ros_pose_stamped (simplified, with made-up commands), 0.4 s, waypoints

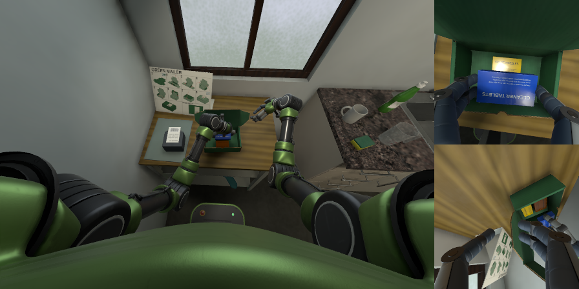R 673 -199 170, 5 62 -78, -94 29 16, 39, tips 0 -28 146, 12 28 146, -12 28 146. L 562 -12 114, 28 2 -96, 7 -100 -1, 91, tips 0 55 146, 12 -53 147, -12 -54 147. Base. Camera 99 2 864, 47 2 -88, 4 -100 0
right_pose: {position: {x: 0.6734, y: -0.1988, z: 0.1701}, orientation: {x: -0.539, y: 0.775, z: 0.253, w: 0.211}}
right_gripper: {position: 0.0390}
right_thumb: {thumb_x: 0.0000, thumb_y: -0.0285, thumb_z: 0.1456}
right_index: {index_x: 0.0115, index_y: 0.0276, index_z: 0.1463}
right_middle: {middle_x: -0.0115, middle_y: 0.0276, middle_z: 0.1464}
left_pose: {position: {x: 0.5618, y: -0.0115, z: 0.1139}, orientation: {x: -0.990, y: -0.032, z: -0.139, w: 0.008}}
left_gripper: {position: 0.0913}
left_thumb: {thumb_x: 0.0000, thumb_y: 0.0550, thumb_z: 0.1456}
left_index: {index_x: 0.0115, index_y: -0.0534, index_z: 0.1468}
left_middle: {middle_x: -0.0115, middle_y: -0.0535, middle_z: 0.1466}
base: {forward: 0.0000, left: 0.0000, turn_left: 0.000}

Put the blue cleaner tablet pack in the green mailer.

right_pose: {position: {x: 0.6734, y: -0.1990, z: 0.1700}, orientation: {x: -0.539, y: 0.775, z: 0.253, w: 0.211}}
right_gripper: {position: 0.0392}
right_thumb: {thumb_x: 0.0000, thumb_y: -0.0286, thumb_z: 0.1456}
right_index: {index_x: 0.0115, index_y: 0.0279, index_z: 0.1464}
right_middle: {middle_x: -0.0115, middle_y: 0.0279, middle_z: 0.1465}
left_pose: {position: {x: 0.5703, y: -0.0107, z: 0.0598}, orientation: {x: -0.996, y: -0.033, z: -0.087, w: 0.003}}
left_gripper: {position: 0.0764}
left_thumb: {thumb_x: 0.0000, thumb_y: 0.0451, thumb_z: 0.1462}
left_index: {index_x: 0.0115, index_y: -0.0456, index_z: 0.1473}
left_middle: {middle_x: -0.0115, middle_y: -0.0460, middle_z: 0.1473}
